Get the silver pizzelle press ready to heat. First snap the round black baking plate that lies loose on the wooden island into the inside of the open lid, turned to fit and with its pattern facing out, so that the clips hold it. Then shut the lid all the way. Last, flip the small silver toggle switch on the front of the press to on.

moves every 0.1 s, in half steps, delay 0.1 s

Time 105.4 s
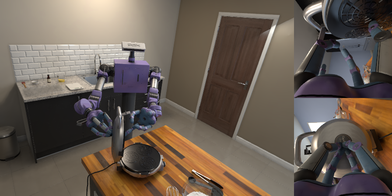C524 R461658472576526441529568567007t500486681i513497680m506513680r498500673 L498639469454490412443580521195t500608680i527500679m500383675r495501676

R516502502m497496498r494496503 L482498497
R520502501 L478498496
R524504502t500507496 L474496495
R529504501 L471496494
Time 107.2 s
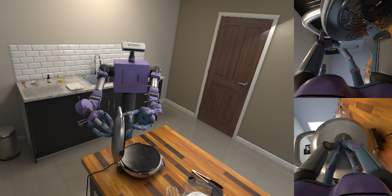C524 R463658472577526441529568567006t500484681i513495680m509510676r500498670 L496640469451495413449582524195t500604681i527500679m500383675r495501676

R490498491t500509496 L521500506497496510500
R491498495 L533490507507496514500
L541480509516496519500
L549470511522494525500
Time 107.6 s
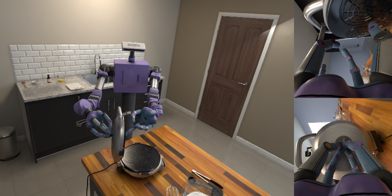C524 R461657470576526441529568567009t500485681i513496680m504513678r499499671 L501639470454492412442578523195t500608680i527500679m500383675r495501676

L557464513528492528500
Ri494500497 L551458512532492529500
L537450508533494532500
L518442503532492534500
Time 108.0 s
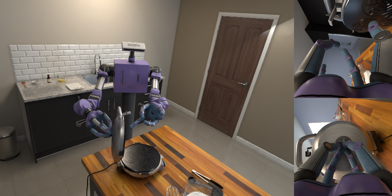C524 R461657470576526441529568567009t500485681i513496680m504514678r499499671 L512632472459501409427560533195t500608680i527500679m500383675r495501676

L498436499535492532500
Rm498497499 L476442496528494526500
L458464489515496514500
R506498500 L466490487505498503500
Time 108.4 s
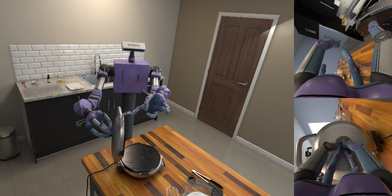C524 R461657470576526441529568567009t500485681i513496680m504514678r499499671 L512619472462513409415533540195t500608680i527500679m500383675r495501676

R514496502 L501500498501496496500
R524492504 L537504510500494494500
R529492506 L552508514500494492500
R532492504 L558512516500494492500
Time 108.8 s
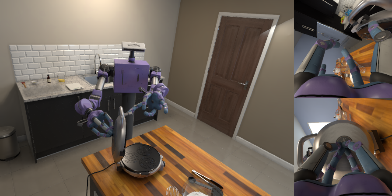C524 R464656470576526441529568567008t500485681i513496680m503513678r499499671 L511618472465515408414533539195t500608680i527500679m500383675r495501676

R533494507i493500497 L566518518501494490500
R529494506 L571524519501494490500
R524498504 L576532518503492490500
R505498503r493496504 L576540518503492490500
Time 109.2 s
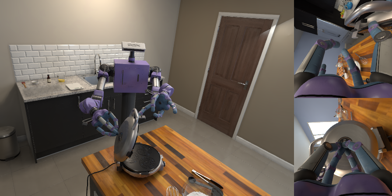C524 R470655472576526441529568567009t500485681i513496680m503513678r499499671 L525622476470518406415539535195t500608680i527500679m500383675r495501676

R476500506 L571542519501492490500
R447498511 L566548518503492490500
R428498514 L560552516502492492500
R415500515 L552550514502492494500
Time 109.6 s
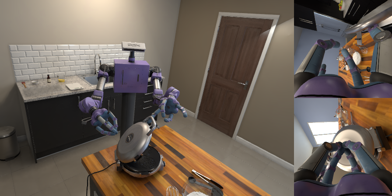C524 R466655473576526441529568567009t500485681i512496680m503513678r498499671 L542632480477522405416545531195t500607680i527500679m500383675r495501676

R407498516 L542548511502494494500
R402498517 L535544509503494497500
R400498519 L527540507503494497500
R400498519 L521536506501494498500
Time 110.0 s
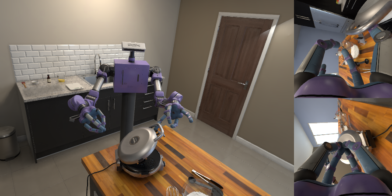C524 R447654476576526440529568567009t500485681i512496680m503513678r498499671 L552643482482524405418550528195t500607680i527500679m500383675r495501676

R402498517 L517530505501494498500
R408498517 L512522503
R417500515
R430498512
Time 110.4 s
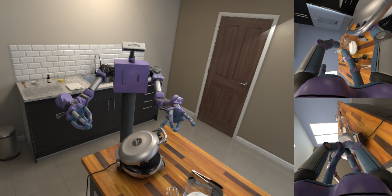C524 R426654480576526441529568567009t500485681i512496680m503513678r498499671 L557650484485526404419552526195t500608680i527500679m500383675r495501676

R448498509
R465500505
hold
hold
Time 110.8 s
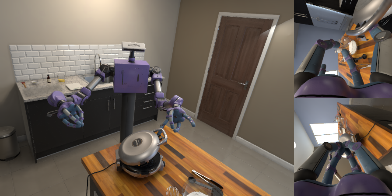C524 R414653482576526441529568567009t500485681i512496680m503513678r498499671 L557651484486526404419552526195t500608680i527500679m500383675r495501676

R500500500m499496499
hold
hold
L501510498501498502500
Rm498496498 L506524502502496501500
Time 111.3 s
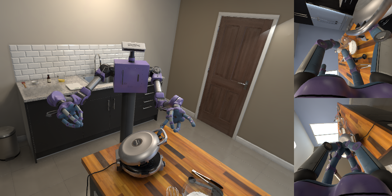C524 R414654483576526441529568567008t500485681i512496680m503513679r498499671 L557651484486526404419552526195t500608680i527500679m500383675r495501676

L512538503502494501500
L512542503500494500500
Rr494497505 L512548503501494498500
R500500500 L512548503502494499500
